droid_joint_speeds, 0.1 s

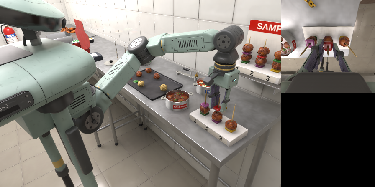R joints 0 115 78 88 65 102 105, 555 -388 108, 0 0 -100, -32 -95 0, 28. Torso joints 588. Base. Camera -48 -569 536, 62 59 -52, 64 -76 -10

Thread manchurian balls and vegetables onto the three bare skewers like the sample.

[-0.02, -0.05, 0.03, 0.08, 0.04, -0.06, -0.03, 0.79, 0.000, 0.000, 0.000, 0.00]
